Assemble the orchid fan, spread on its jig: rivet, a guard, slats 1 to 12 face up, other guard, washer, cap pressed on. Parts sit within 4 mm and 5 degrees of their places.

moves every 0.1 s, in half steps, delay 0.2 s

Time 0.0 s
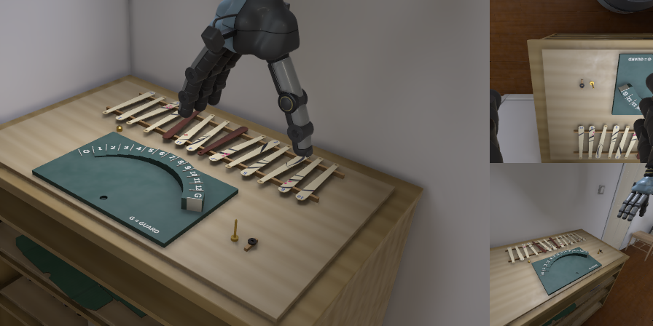C532 R512589426501600500421501562152t500408676i530590678m500590678r470590678e422457391

hold
Ri500503499r500503499
Ri500513494r500513494
Ri500520490r500520490
Ri500528483r500528483
Ri500522485r500522485
Ri500512491r500512491
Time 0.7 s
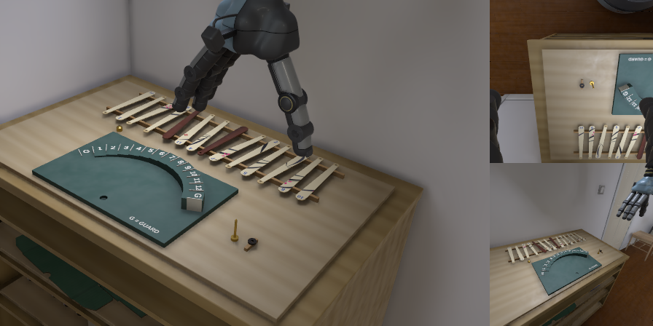C532 R512589426501600500421501562152t500408676i530606671m500590678r470606671e422457391

Ri500506495r500506495
Ri500503497r500503497
hold
R500502500t500504500m500497500
R499506502500498500500t500507500m500493500
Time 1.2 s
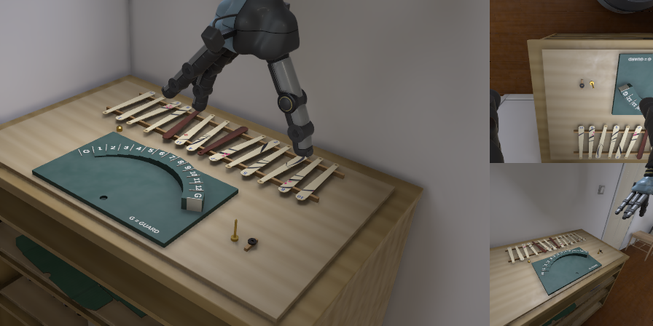C532 R512589426501600500421501562152t500407676i530623659m500590678r470623659e422457391

R499512506500494500500t500510500m500490500
R500518513500490500500t500510500m500490500
R500526520500488500500t500510499m500490499
R500534524500488500500t500508499m500490499
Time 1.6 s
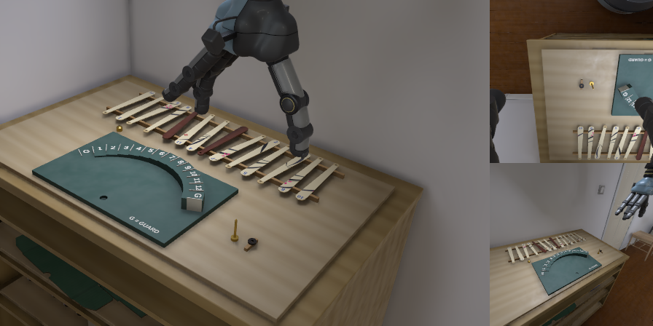C532 R512591426501600500420501560145t500414676i530621660m500583679r470621660e423458391

R501540527500488500500t500507500m500489500
R501546527500488500500t500506500m500489500
R501552525500488500500t500507500m500489500
R501554527500488500500t500507500m500489500
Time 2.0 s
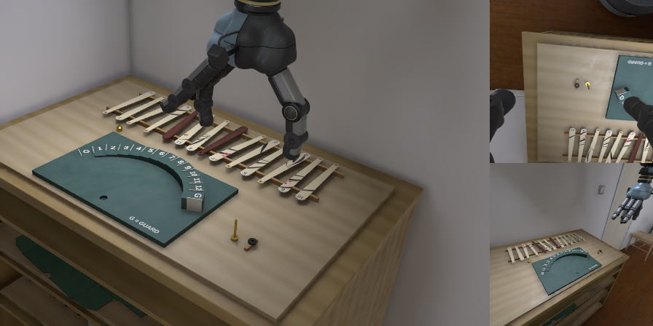C532 R512597431501600500416501554121t500425676i530621660m500570678r470621660e428460391

R501556527500488500500t500508500m500489500
R501560527500488500500t500508499m500489500
R501562527501488498500t500509499m500488497
R500564529501488498500t500509500m500488492
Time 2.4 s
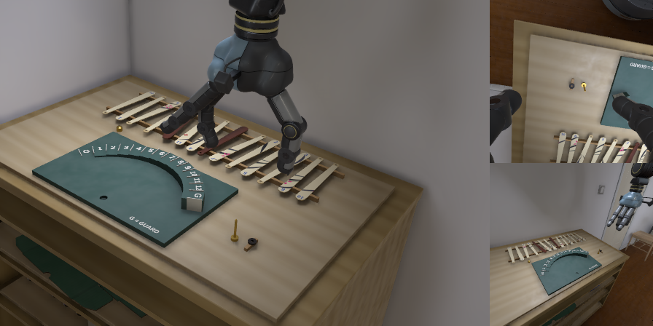C532 R513608436500600500411500546101t500432676i530621660m500556678r470621660e435465393

R498564528500486500500t500509500m500489487
R499564526500488500500t500510500m500490485
R501564525500488500500t500509500m500490490
R501562527501488498500t500510496m500490495
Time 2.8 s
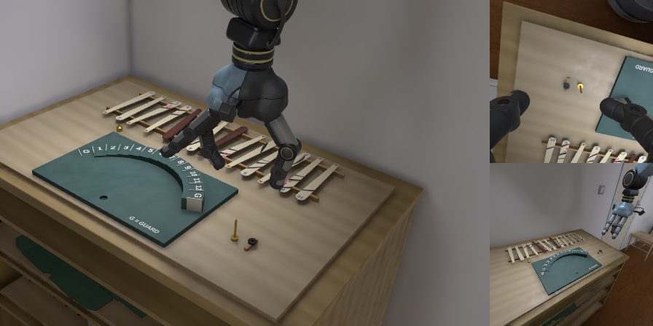C532 R513621442500600500408500538075t500442676i530621660m500540670r470621660e444471396

R500562529500488500500t500511491m500490499
R498558528500488500500t500511486m500490500
R501554527500488500500t500510486m500495500
R501552527501486498500t500510490m500495500
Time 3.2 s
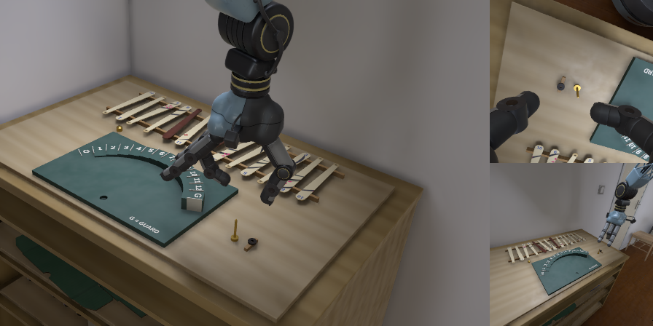C532 R513634447500600500405500530050t500454672i530621660m500528660r470621660e453478400

R500548524501488498500t500508495
R499542526500488500500t500507499
R500534524500488500500t500506500
R501530521500488500500t500506501
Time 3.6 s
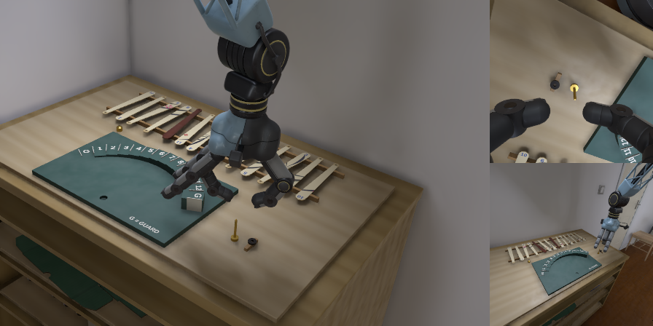C532 R513644453500600500402500522031t500467658i530621660m500521660r470621660e459485405

R500522513t500506500
R498514508500496500500t500505500
R498506504t500501499i500503497m500497498r500503497
Rt500503498i500500499m500493497r500500499
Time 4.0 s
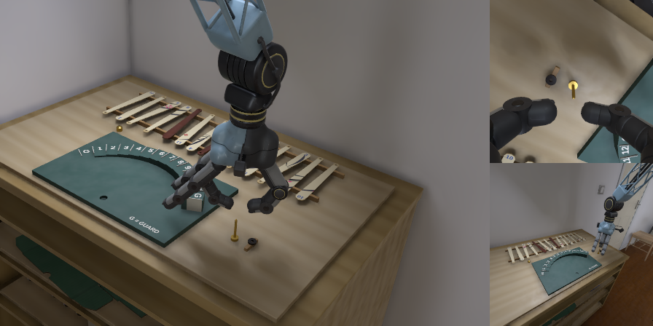C532 R513651457500600499401500514023t500474658i530621660m500520660r470621660e463490408

Rt500501500i500505496m500501500r500505496
R500500500i500503497r500503497
Ri500503497r500503497
R500504500i500505496r500505496
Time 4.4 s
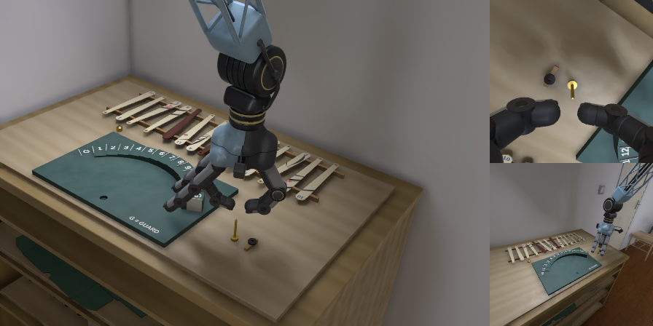C532 R513651457500600499401500514016t500477657i530619662m500516658r470619662e464491408

R498522504i500505496r500505496
R497542505i500508493r500508493
R497552505i500504496r500504496
R499546502
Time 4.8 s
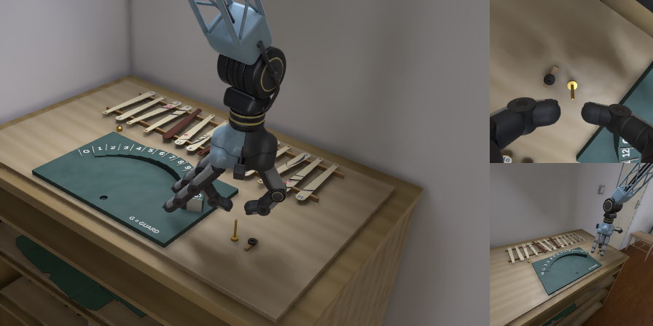C532 R513653457500600500401500514020t500477658i530621660m500520660r470621660e464492409

R499528502
R498514499t500502500m500498500
R500504500t500505500m500495500
R500502500
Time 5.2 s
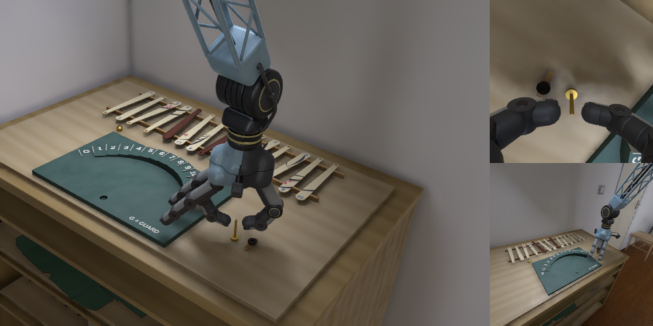C532 R513662458500600500401500514020t500477658i530625657m500520660r470625657e468498412

R500502500t500504500m500495500
R500502500t500504500m500495500
Rm500495500
R500498500t500504500m500495500
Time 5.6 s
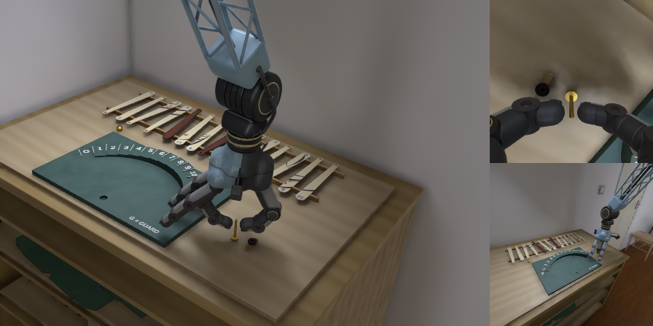C532 R513663458500600500401500514011t500481658i530625657m500516660r470625656e468498412

Rt500504500m500495500
R500494500t500504500m500495500
R500488500t500500499i500500501m500499499r500500501
R500478500t500501498i500497503m500496497r500497503
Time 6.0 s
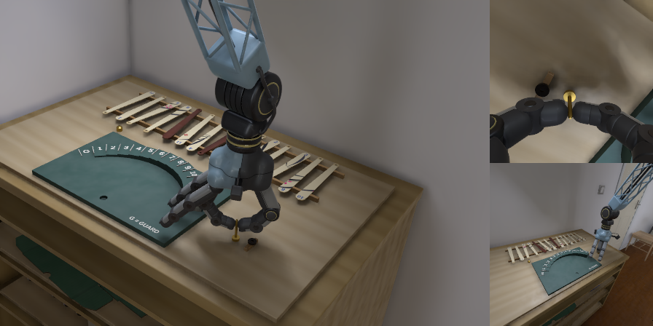C532 R513663458500600500401500514002t500485658i530625656m500510660r470625656e468498412

R498464499t500503497i500493506m500493495r500493506
R495454502t500504497i500490508r500490508
R481446507502500501500t500505498i500491507m500493497r500491507
R464444516i500494504r500494504
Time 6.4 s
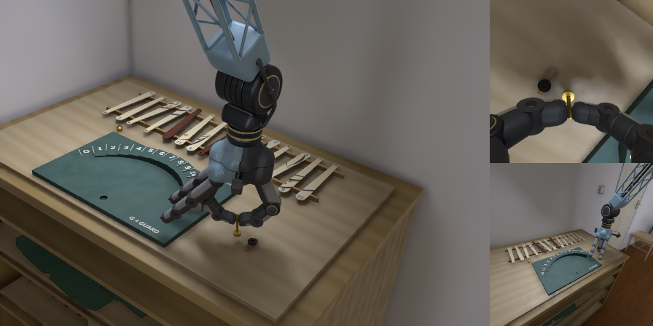C532 R513659458500600500401500514001t500485658i530621660m500509660r470621660e467495411

R435448525501498503500i500498502r500498502
R413458534500500504500m500493496
R397474540500500504500i500501499r500501499
R392486542500500504500
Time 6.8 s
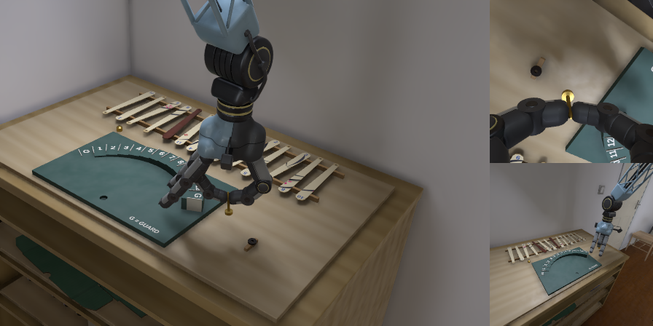C532 R506648461500600501401500513000t500486657i530607671m500509660r470607671e460486410

R387496542i500498501r500498501
R387498542500500504500i500496502r500496502
R387500542500500504500i500495503r500495503
R390500541500500504500
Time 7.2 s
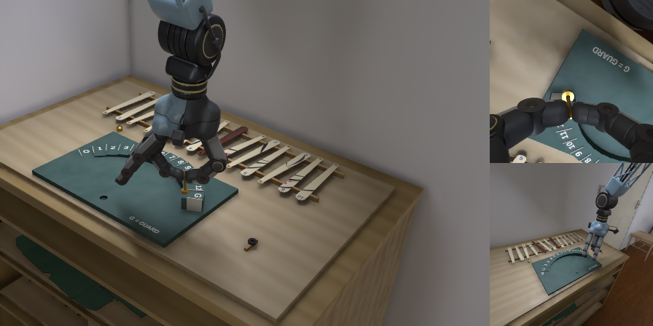C532 R484644469498600501401498513000t500486658i530607670m500509660r470607670e451479416

R390504541500500504500i500496502r500496502
R393514540500500504500
R407534534
R427552528500500504500i500497501r500497501
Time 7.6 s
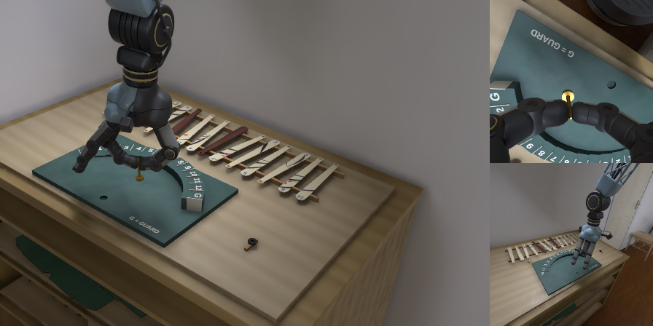C532 R462645477496600501401496514000t500486658i530602673m500509660r470602673e443474426

R454554518
R476544509i500497501r500497501
R490522502i500496501r500496501
hold
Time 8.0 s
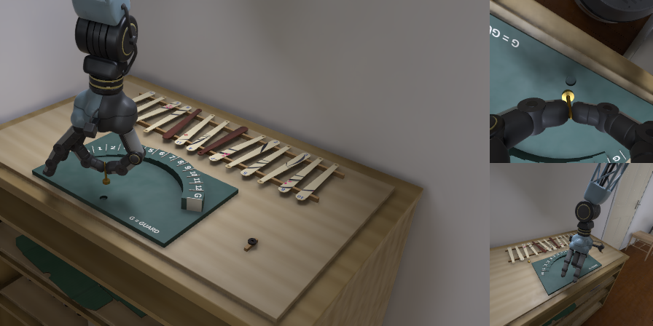C532 R446653483493600501401493514000t500486658i530598675m500509660r470598675e441478439

hold
hold
hold
R505504504489500504500
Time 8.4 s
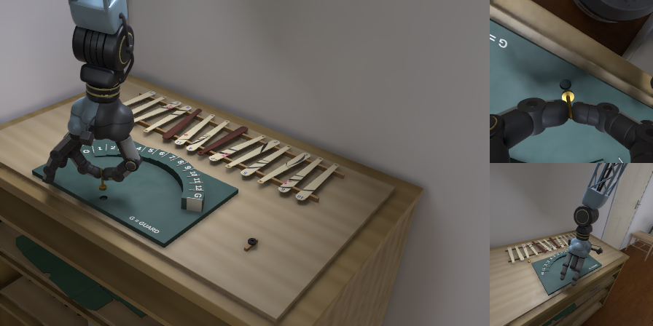C532 R445656483493600501401493514000t500486658i530594676m500509660r470594676e442480442

R507508508477500507500
R507512514467500509500
R503510512463500507500
R500508509464500505500
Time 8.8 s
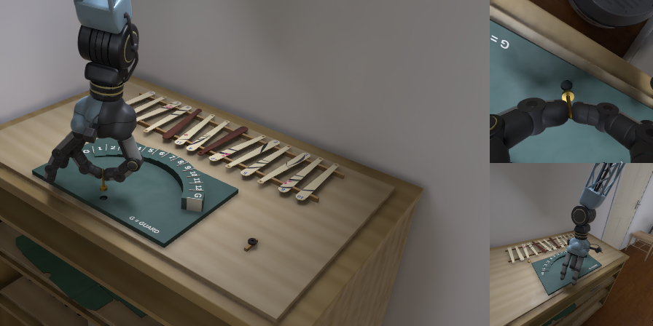C532 R446657484491599494401492514000t500486658i530594676m500509660r470594676e444482444

R500506509468500503500
R499504506479498501500
hold
hold
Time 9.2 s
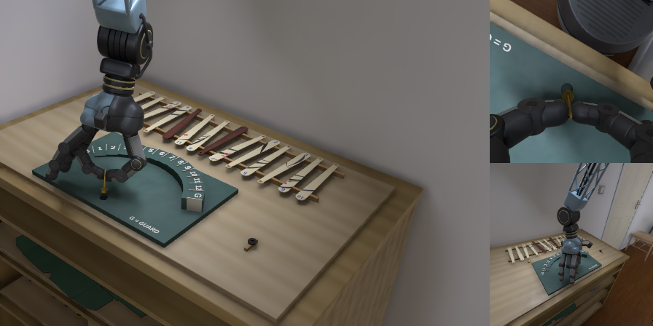C532 R446659486487595471402491516000t500486658i530594676m500509660r470594676e445490454

R501500498
hold
R500502496
R500502491
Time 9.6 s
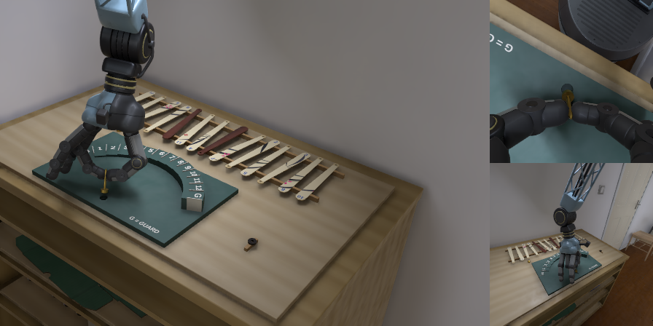C532 R446659486487594468402492516000t500486658i530594676m500509660r470594676e445492457

R499504488
R499508493
R499510497
R500510500503500499500
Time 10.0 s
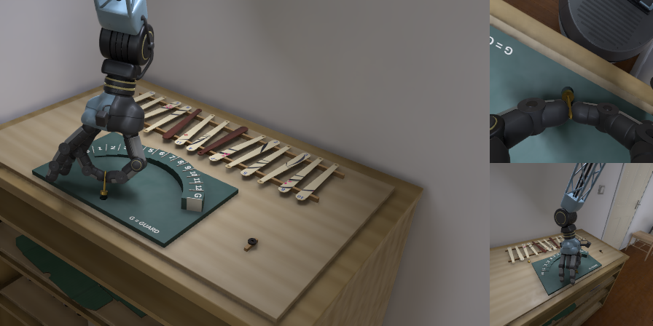C532 R446659485487594468402492516000t500486658i530594676m500509660r470594676e445492456

R499508497512500499500
R499504493523502498500
R500502491532502497500
R498502490535500496500
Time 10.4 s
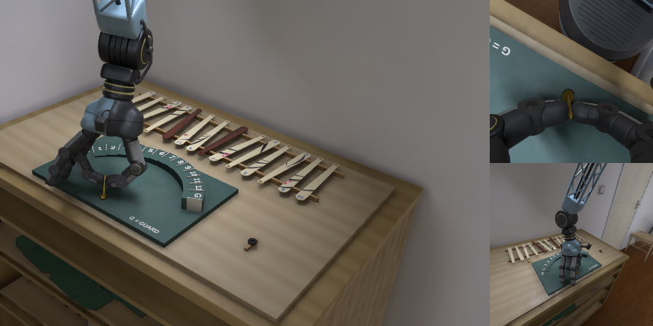C532 R446661484487595470402492516000t500486658i530594676m500509660r470594676e446492456

R498504490533500496500
R498504490531500495500
R500504491521500497500
R500502496512500499500
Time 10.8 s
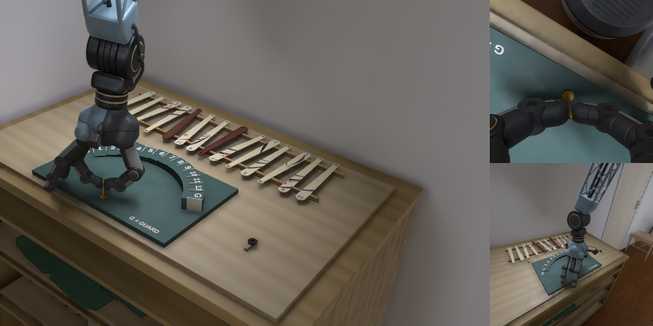C532 R446662483490599491401491514000t500486657i530594676m500509659r470594676e446487447

hold
hold
hold
Rt500502499m500496498
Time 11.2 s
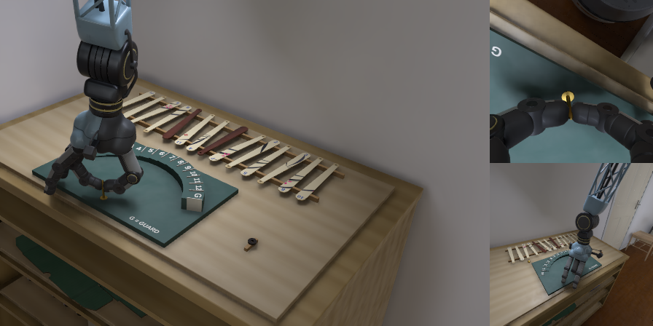C532 R446662482491600502401491513000t500486657i530594676m500509659r470594676e447485443

Rt500500499m500499500
Rt500499500m500501500
Rt500499500
Rt500499500m500501500
Rt500498500i500502499m500501500r500502499
Rt500494500i500504498m500506500r500504498
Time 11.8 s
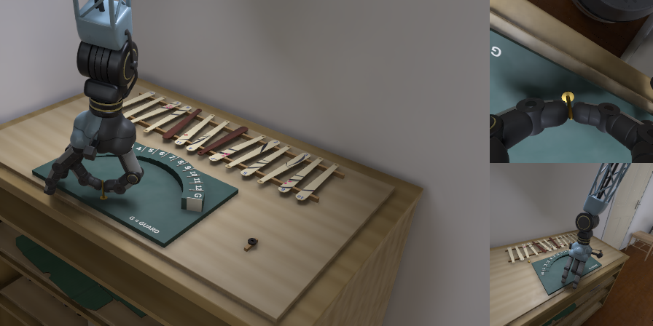C532 R446662482491600502401491513002t500485657i530594676m500510660r470594676e447485443

Rt500493501i500514493m500509500r500514493
Rt500495500i500522488m500507500r500522488
Rt500499500i500520488m500503500r500520488
Rt500501500i500514490r500514490
Ri500509493r500509493
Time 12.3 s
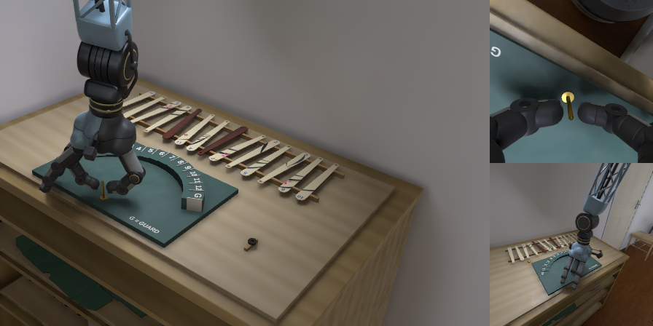C532 R446663482491600501401491513014t500480658i530603672m500517660r470603672e447485443

R500498500i500506495r500506495
R500492500i500504497r500504497
R502482501
R506474505500504500500
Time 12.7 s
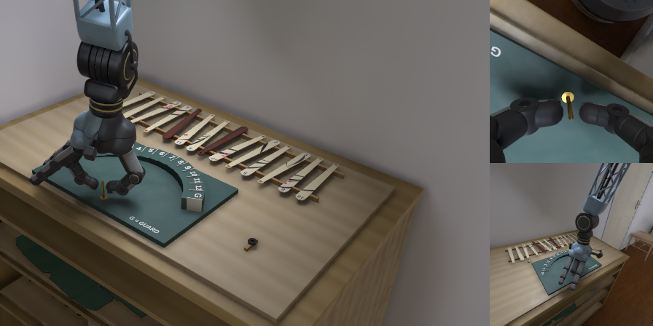C532 R446662482491600501401491513015t500480657i530623659m500518660r470623659e447485443

R517468519500508500500i500501499r500501499
R534468540498514499500
R556470560499518497500
R569478574499520497500
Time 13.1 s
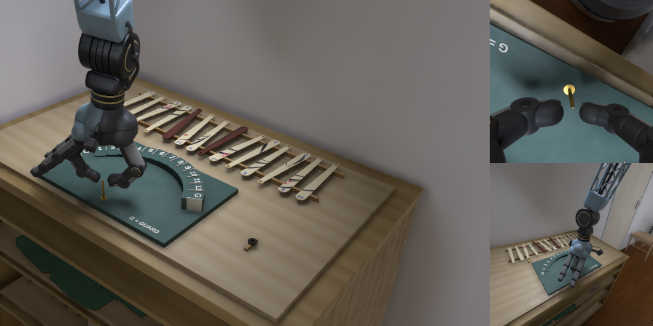C532 R446659483491600502402491515015t500480657i530623658m500518660r470623658e446482440

R578488583499522497500
R581496587499522497500
R582500589499520497500
R582500589499520497500
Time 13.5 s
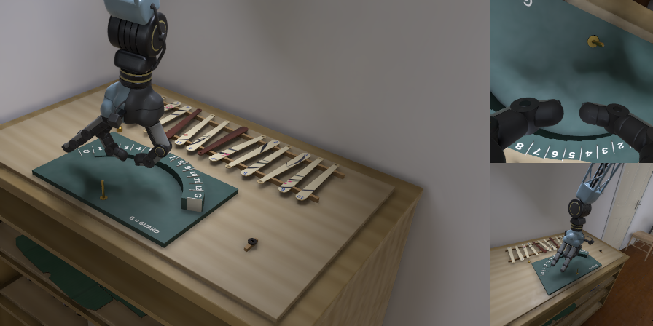C532 R460653497493600502405493529015t500480657i530623658m500518660r470623658e448484441

R582502589500520496500e514544546
R580504588500520496500e513548548
R580508588500520496500e514554551
R581516587500522496500e517564552
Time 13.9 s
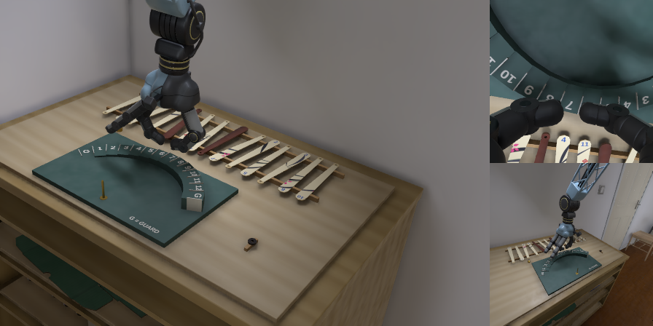C532 R476653515494600502410494543015t500480657i530623658m500518660r470623658e452494448

R575522580500520496500e516566552
R562526569502518496500e512562545
R545524550501514498500
R527520528501508498500
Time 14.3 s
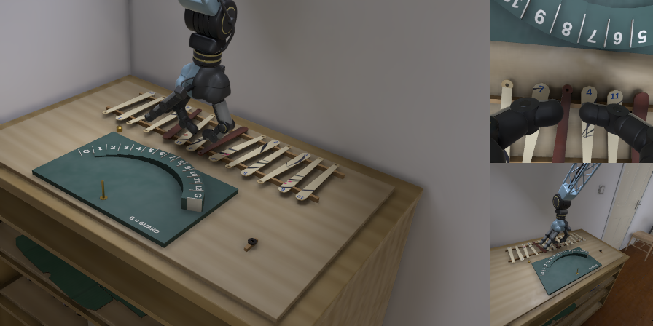C532 R492655533496600501417496555015t500480657i530623658m500518660r470623658e456506459

R512512512
R503504504
R500500500501500498500
hold
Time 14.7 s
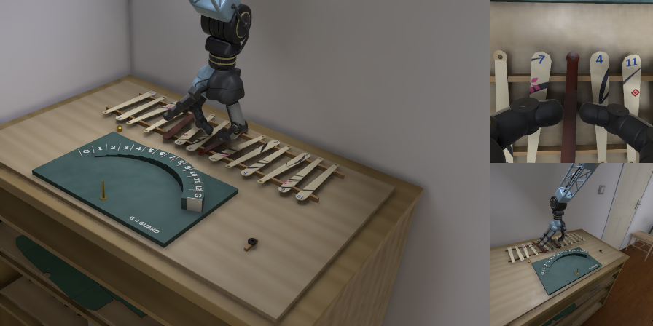C532 R499659540496600502421496561015t500480657i530623658m500518660r470623658e457514464

hold
R499516502
R500532504500498500500
R500540504
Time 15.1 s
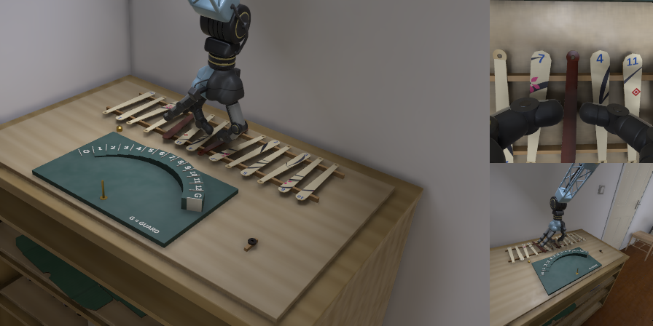C532 R499659540497600502421496561015t500480657i530623658m500518660r470623658e457514464

R499532502
R498522499
R500512500t500501500m500499500
R500510500t500504501m500496501
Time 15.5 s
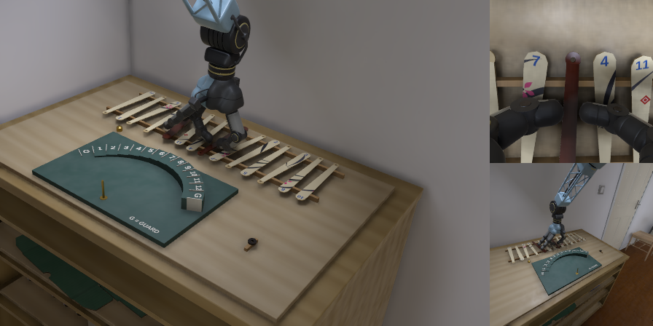C532 R499666541497600502420496560015t500480657i530623658m500518660r470623658e458519466

hold
R500508500503500504500t500503501m500495500
R500508500506500507500t500499501i500501499m500498499r500501499
R500502500506500507500t500500499i500499501m500495497r500499501
